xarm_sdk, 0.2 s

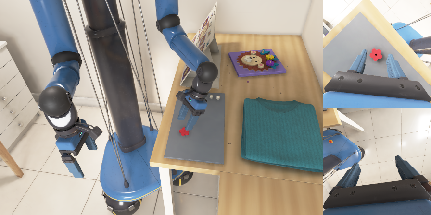R 430 -301 176, 9 4 -100, 76 -64 5, 94. L 375 93 64, -4 -40 -91, -100 9 0, 54. Base. Camera 977 -297 794, -67 33 -67, 50 86 -8
right.set_servo_cartesian([430.3, -301.4, 176.4, 177.3, -5.0, 50.2])
right.set_gripper_position(850)
left.set_servo_cartesian([375.0, 93.4, 64.2, -180.0, -23.9, -95.4])
left.set_gripper_position(484)
base.move(0.0, 0.0, 0.0)

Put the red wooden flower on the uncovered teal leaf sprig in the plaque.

right.set_servo_cartesian([430.1, -301.3, 176.5, 177.3, -5.0, 50.2])
left.set_servo_cartesian([375.0, 93.0, 63.6, -180.1, -24.0, -95.2])
base.move(0.0, 0.2, 0.0)
